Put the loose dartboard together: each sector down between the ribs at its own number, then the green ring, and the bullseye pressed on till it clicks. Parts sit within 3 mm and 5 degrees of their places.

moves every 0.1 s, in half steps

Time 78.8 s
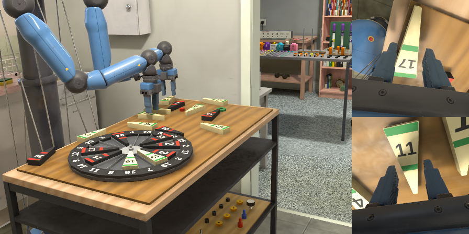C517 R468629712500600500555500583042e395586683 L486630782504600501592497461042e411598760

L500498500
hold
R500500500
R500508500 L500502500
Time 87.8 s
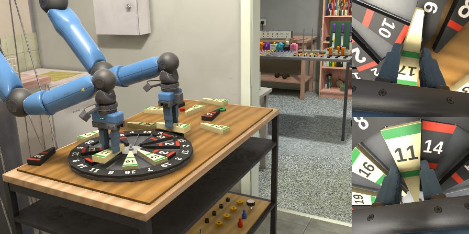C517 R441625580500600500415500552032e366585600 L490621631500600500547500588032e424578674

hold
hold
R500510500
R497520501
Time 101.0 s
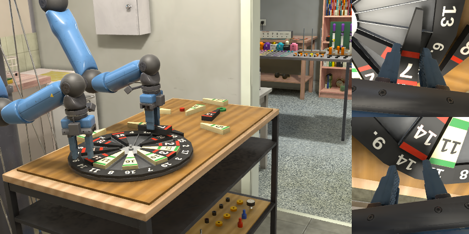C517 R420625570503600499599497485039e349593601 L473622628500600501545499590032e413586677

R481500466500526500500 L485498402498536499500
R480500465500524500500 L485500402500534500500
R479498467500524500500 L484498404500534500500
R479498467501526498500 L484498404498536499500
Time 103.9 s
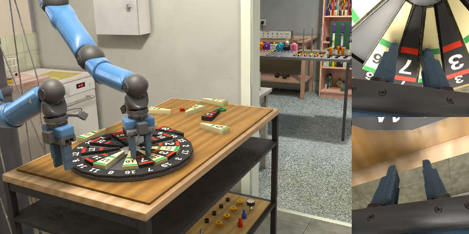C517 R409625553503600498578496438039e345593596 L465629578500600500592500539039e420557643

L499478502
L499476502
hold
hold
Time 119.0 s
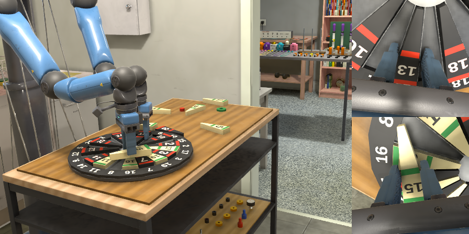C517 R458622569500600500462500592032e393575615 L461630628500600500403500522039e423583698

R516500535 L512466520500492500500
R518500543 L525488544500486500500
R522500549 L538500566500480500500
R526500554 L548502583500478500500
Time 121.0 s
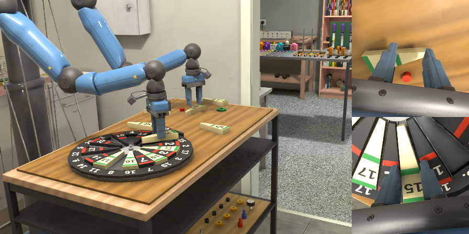C517 R479625613500600500461500592032e402575634 L516626722500600500416500446042e440588735

L557498594500478500500
L557500596501478498500
L557500596501478498500
L555498595500478500500
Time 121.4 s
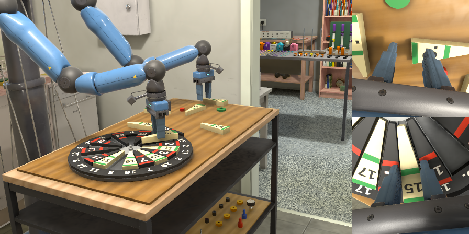C517 R479625613500600500461500592032e402575634 L529626743500600499426499432042e450582743

L550502586500478500500
L544508576503478499500
L535516558503480499500
L525520540501482498500
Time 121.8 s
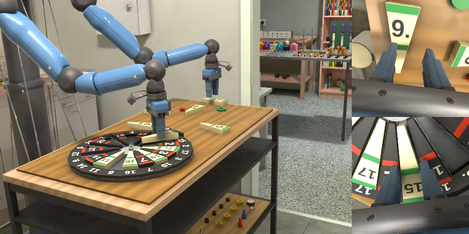C517 R479625613500600500461500592032e402575634 L539628760499600500438499421042e460574750

L511512519
L502502505
hold
hold
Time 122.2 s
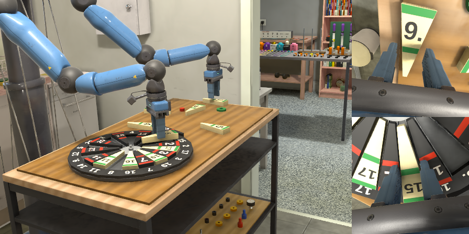C517 R479625613500600500461500592032e402575634 L540630763500600500442500419042e461573751

hold
hold
R498510499 L502512501
R498520499 L502524501
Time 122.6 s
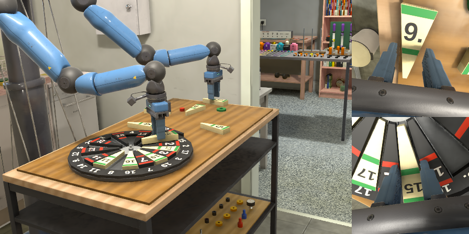C517 R479626613500600500461500592032e402575634 L541632763500600500442500419042e461573751

R498520499 L500522500
R498512499 L500516500
R498506499
R500504500
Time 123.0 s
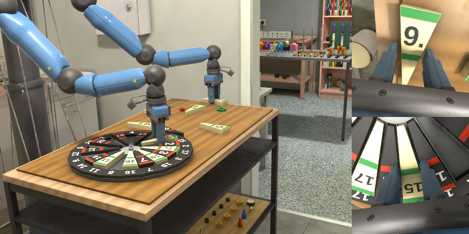C517 R479629612500600500461500592032e401575634 L541635763500600500442500419042e461573751

hold
hold
R500500500500500500510 L498500499500500500485
R500500500500500500507
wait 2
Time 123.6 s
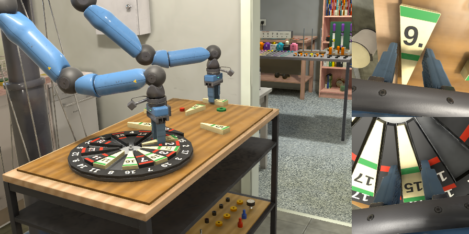C517 R479629612500600500461500592039e402575634 L540635763500600500442500419035e461573751

hold
hold
hold
L500498500500500500493
L500498500500500500504
hold
L499500502
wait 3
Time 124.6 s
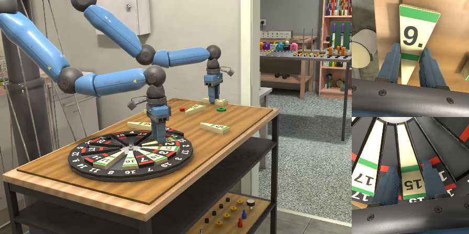C517 R479629612500600500461500592039e402575634 L541635763500600500442500419032e461573751

R497484501 L500470500
R496472498500502500500 L497442496500502500500
R492480489500508500500 L487440482500510500500
R482494478500512500500 L476454463500520500500
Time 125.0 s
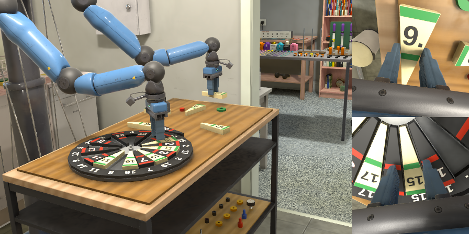C517 R478626611500600500465500594039e401575633 L539624760501600500438500422032e460574750

R473498464502516501500 L466474444500526500500
R467498454502518501500 L455492430499528502500
R465500451500518500500 L448498422499528502500
R461502449499518502500 L447500419500528500500
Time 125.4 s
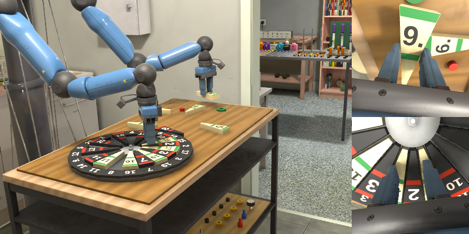C517 R470626601500600500478500597039e397578630 L529622744500600500422500437032e452581744

R461498449499518502500 L447500419500528500500
R461498449500518500500 L448500417499526502500
R461500449500518500500 L453500416499526502500
R463500450498516499500 L459500417499528502500
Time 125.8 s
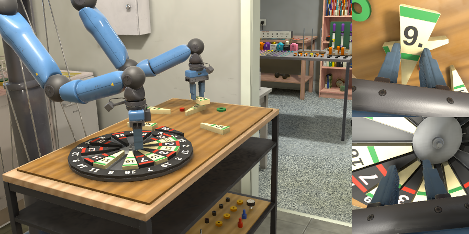C517 R462625589500600500491500600039e392580626 L518622726500600500411500455032e443587737

R463500450498516499500 L468500412500528500500
R461498449500518500500 L477500409500528500500
R462498447500518500500 L476500407499528502500
R464500448499518502500 L471500407499528502500
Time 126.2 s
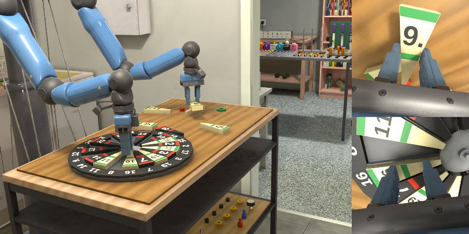C517 R453625578500600500505500600039e388581622 L512622705500600500403500475032e440587730

R463500450499518502500 L465498406500528500500
R461498449500518500500 L460498403498528499500
R461498449500518500500 L454498405498528499500
R461498449500518500500 L451500408500528500500
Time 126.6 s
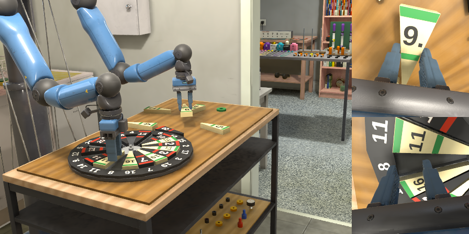C517 R445625566500600500519500598039e384581617 L503622684500600500400500497032e436588722

R461498449500518500500 L445500409499528502500
R463498450500518500500 L442498412499526502500
R463500450500518500500 L435498415498526499500
R461500449500518500500 L433500421498528499500
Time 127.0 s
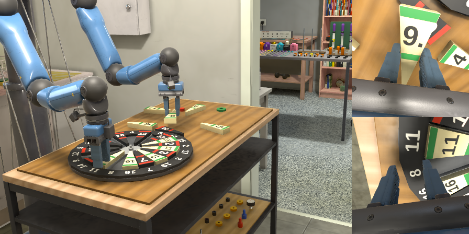C517 R436625555500600501532499595039e381580612 L489622665501600500402501518032e432588715

R461498449499516502500 L429500423499528502500
R461498449497516501500 L427498427499528502500
R464500448498518499500 L426498433500528500500
R463498450500518500500 L425500440500528500500
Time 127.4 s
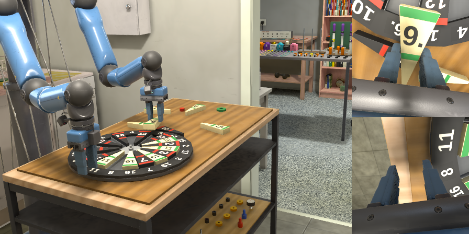C517 R428625543500600500545500589039e379578606 L473622649501600500408500539032e426587709

R461498449500518500500 L426500442499528502500
R461498449500518500500 L429500441499528502500
R463498450500518500500 L438498432500528500500
R463500450500518500500 L445498423500528500500
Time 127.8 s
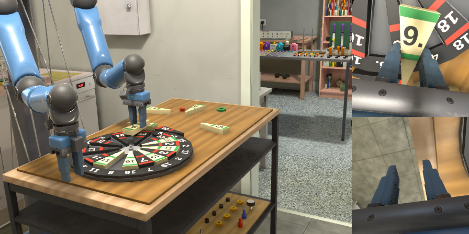C517 R419625532500600501557499582039e377575599 L458622634500600501419500558032e421586703

R465500453500518500500 L448500417499526502500
R470500458499518502500 L448500417497528501500
R476498468497516501500 L450498418498528499500
R484498478498512499500 L447498419498528499500
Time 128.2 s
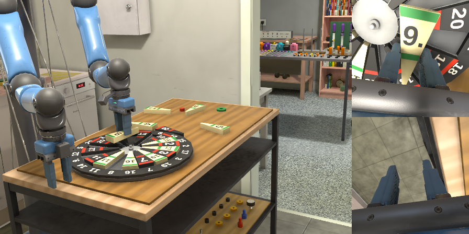C517 R413625523500600500567500574039e375571594 L446622616500600501433500574032e419580691

R491498491500506500500 L447498419499528502500
L449498420499528502500
L452498426498528499500
L457500435498526499500
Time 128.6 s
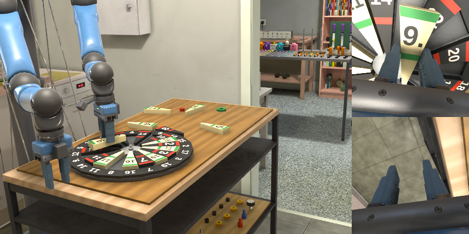C517 R412625523500600500568500573039e374571593 L435622599500600500451500587032e416569678

L467508450499524502500
L479514467499520502500
L490510484498512499500
L497502496
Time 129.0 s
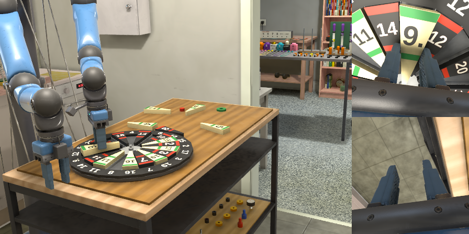C517 R412625523500600500568500573039e374571593 L431625592500600500462500592032e414561670

hold
hold
hold
hold
L500510500
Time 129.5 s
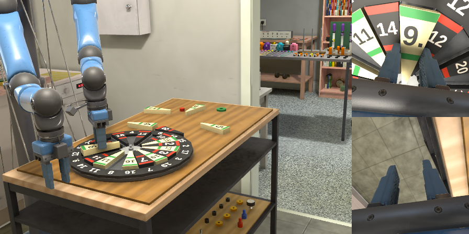C517 R412625523500600500568500573039e374571593 L431625592500600500461500592032e414561671

L500522500
L500520500
L500512500
L500506500
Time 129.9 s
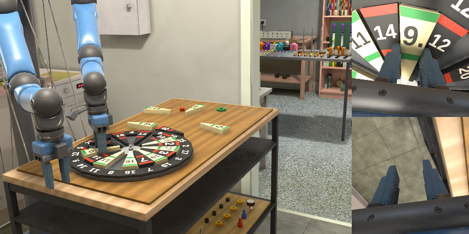C517 R412625523500600500568500573039e374571593 L431629592500600500461500592032e414561670

L500504500500500500510
L500502500500500500507
hold
hold
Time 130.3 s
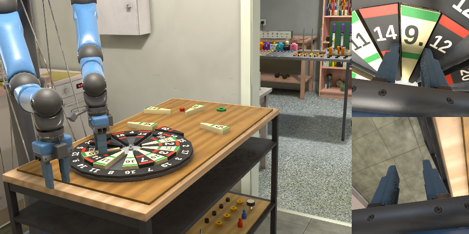C517 R412625523500600500568500573039e374571593 L431629592500600500461500592042e414560670

R501500503500500500485 L499496502
R509500513 L499484502
R518498527 L500476504500500500503
R527498543 L504482518500504500500
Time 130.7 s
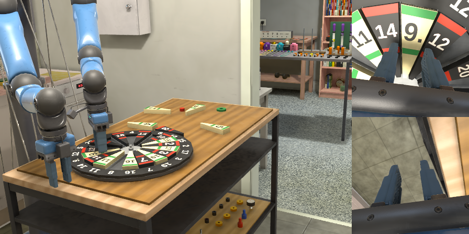C517 R414625526500600500568500573026e375572595 L431626593500600500461500592039e414561671

R537498555 L511492535500510500500
R542500564 L517500556500512500500
R545500566 L521500569500512500500
R544500567 L524500577502514501500
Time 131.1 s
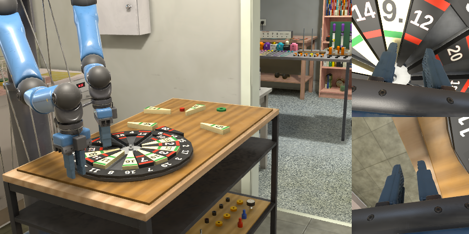C517 R423625539500600500568500573024e377577603 L434626604500600500469500595042e414573681

R544500567 L524500580502514501500
R544500567 L524500582500512500500
R546500568 L524500582500514500500
R546498568 L524502582502514501500
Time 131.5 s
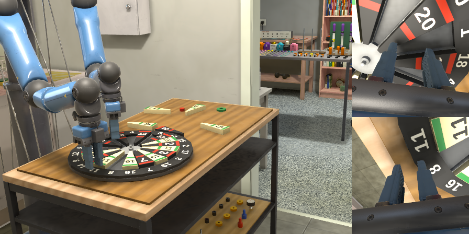C517 R434625554500600500568500573024e380581611 L440625622500600499479501598042e415584696

R544498567 L524502582502512501500
R545500566 L524500580500512500500
R544502567 L526500576500514500500
R544500567 L537500559503514499500
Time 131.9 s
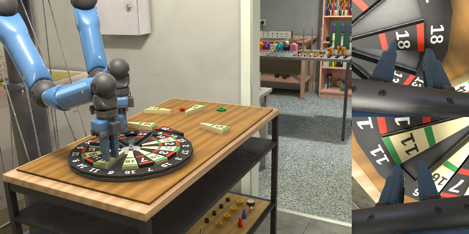C517 R444625569499600500568500573024e383583618 L445626639500600499490501599042e414591709

R544498567 L548500538503512499500
R545500566 L554500530500512500500
R545502566 L558500532500512500500
R547500567 L561500538501514498500
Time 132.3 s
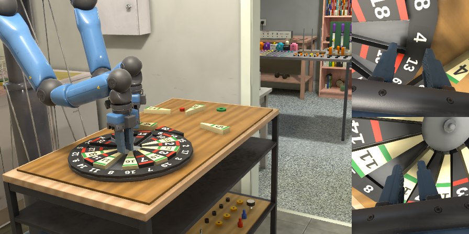C517 R454626584499600500568500573024e387583624 L457626647500600500499500600042e417591713

R546498568 L560498546501514498500
R544498567 L551498564497512496500
R544500567 L541500582496512495500
R544500567 L534500591496512495500
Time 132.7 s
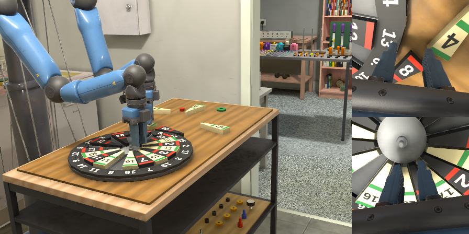C517 R464626599499600500568501573024e392581629 L469626661502600498510502600042e418593720

R544498567 L532498595496512494500
R544498567 L529498598499514493500
R544500567 L526498599501514494500
R545500566 L522498603500512496500
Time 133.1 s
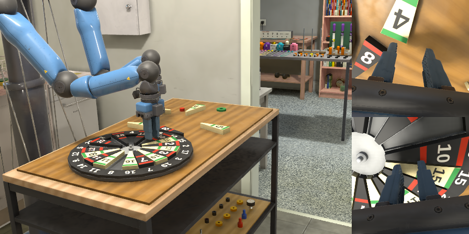C517 R474625614499600500568501573024e398578635 L475625683506600495520503598042e413596731

R545500566 L516500605503512495500
R544498567 L511500607503512495500
R544498567 L504500607505512496500
R544498567 L497498606505514498500
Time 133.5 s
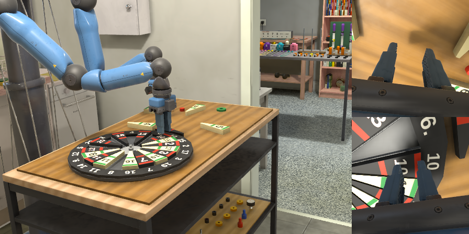C517 R484626629499600500568501573024e406573641 L478625707509600496529502596042e406598739

R543500565 L491500601505514498500
R541504561 L485506591504512500500
R535510554 L482512580505512503500
R528516541 L485518560506512505500
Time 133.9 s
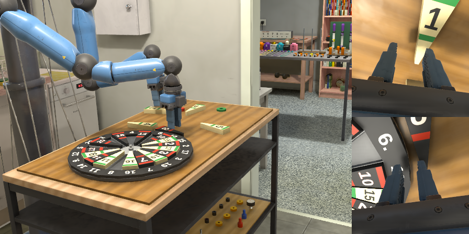C517 R493627642499600500568501573024e414564646 L475626727508600497539499592042e398598742

R519518528 L489522539505510507500
R509512513 L493516519504504506500
hold
R500500500 L498500499
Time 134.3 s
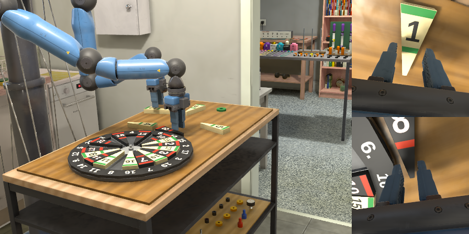C517 R496630646500600500568500573024e417561648 L474630733504600499543499590042e397598742

hold
hold
R500512500 L500512500500500504500
R501526498 L502526501501500507500
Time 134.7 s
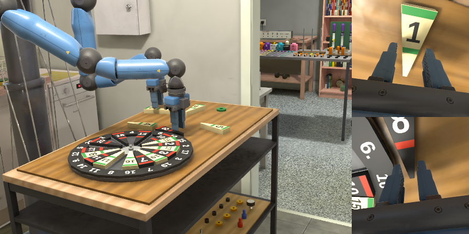C517 R496631646500600500568500573024e417560648 L473631733503600500543499590042e397598742

R501524498 L502524501502500505500
R500514500 L500514500
R498506499 L500506500
L497502501
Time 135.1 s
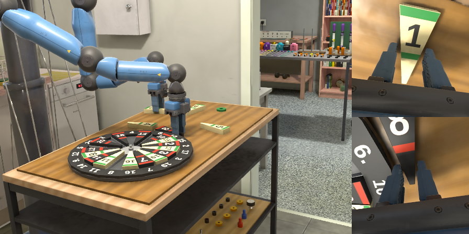C517 R496635646500600500568500573024e418559648 L474635733500600500543500590042e397598742

hold
R500498500500500500491 L500498500500500500485
hold
L500500500
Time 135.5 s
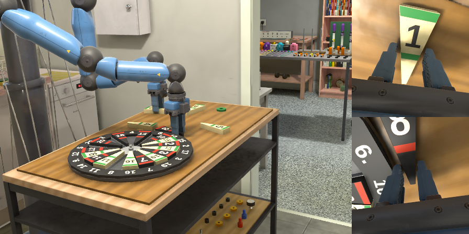C517 R496634646500600500568500573024e418559648 L474634733500600500543500590040e397598742

R500500500
hold
R500500500500500500492
R500494500 L500496500498500499493
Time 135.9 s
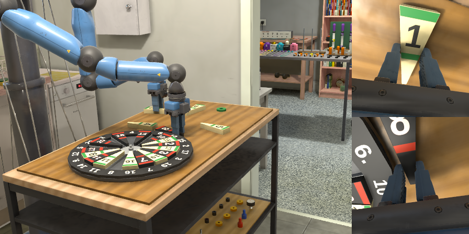C517 R496634646500600500568500573020e418559648 L473634733500600501543499590032e397598742

R500470500 L500472500497500492504
R498446499501498498504 L500444496498500486500
R487444486500486500500 L504434479497504480500
R475454469500474500500 L508440457497506480500
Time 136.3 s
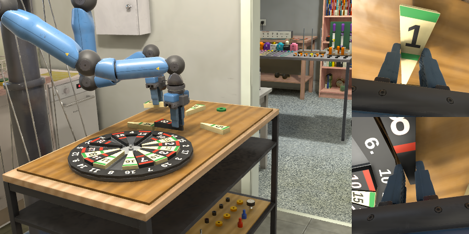C517 R495625645500600500565500576020e415563647 L474625731510599498544497590032e395598743

R465474453500468500500 L511464434495508488500
R458492441499466502500 L513488412496508495500
R456502433499466502500 L509500399497508501500
R454502432500464500500 L503502394496510503500
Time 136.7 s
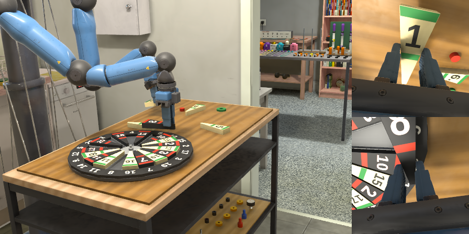C517 R486622633500600500543500590020e407571642 L476620713515599496549496587032e401598741

R451500433500464500500 L492500393494510504500
R449498433499464502500 L483500393495510504500
R450498432499464502500 L478500394498508504500
R450500432500464500500 L473500394498508504500
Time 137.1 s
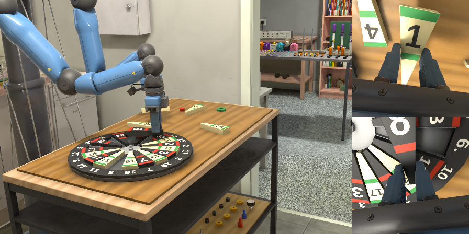C517 R475622617500600500516500599020e399578636 L473620689512599493555499583032e408597735

R451500433500464500500 L469502399497508505500
R452500431499464502500 L465502401497510505500
R452498431499464502500 L460502406500510504500
R451500433500464500500 L458502411502508505500
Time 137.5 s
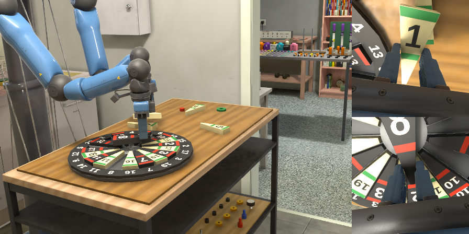C517 R465622602500600500488500599020e392581630 L466621667508599492561502579032e413596727

R451498433500464500500 L457502417502508505500
R450498432500464500500 L456502419502508505500
R450500432497466501500 L456502424504508505500
R451500433497466501500 L456502428506510505500
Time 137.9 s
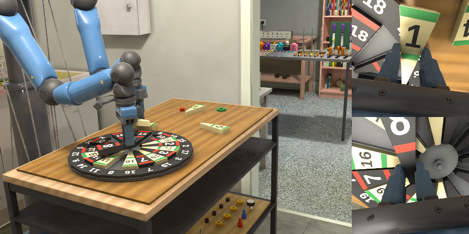C517 R454622587500600500462500593020e386583625 L456622649504600494566502576032e415593716

R451500433500464500500 L457502431506510505500
R452498431500464500500 L457502435506508505500
R452498431499464502500 L454500445504508505500
R451498433499464502500 L454498454504508502500
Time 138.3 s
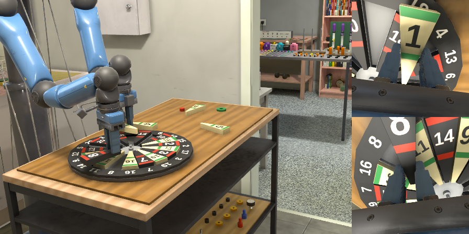C517 R443622571500600500438500579020e382583619 L446622634500600499571500571032e415588705

R455498439500464500500 L460498455502508501500
R460498446498464499500 L468500452500508500500
R470498458498468499500 L479508458500508500500
R479498471500474500500 L488516467499506502500
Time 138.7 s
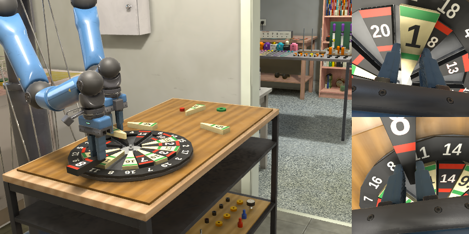C517 R434622559501600500420500559020e379583614 L438623624500600501575499566032e414585697

R489498486499484502500 L496512482499504502500
hold
hold
hold
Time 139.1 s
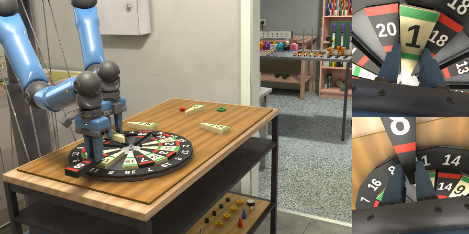C517 R433622557500600500416500553020e379582613 L438625622500600500576500565032e414584696

hold
hold
L500512500
R500500500 L500522500
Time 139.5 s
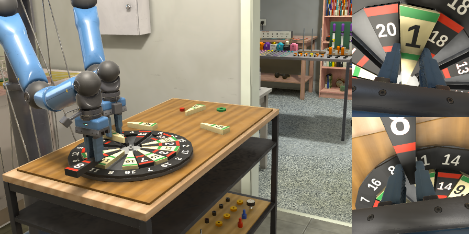C517 R433622557500600500416500554020e379582613 L438626622500600500576500565032e414584696

L499518502
L499512502
L500508500
L500504500500500500510
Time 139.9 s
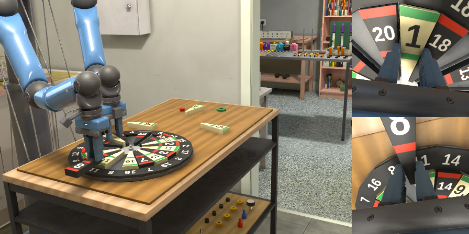C517 R433622557500600500416500554020e379582613 L438629622500600500576500565032e414585697

L500502500500500500507
hold
hold
R501500503 L499496502
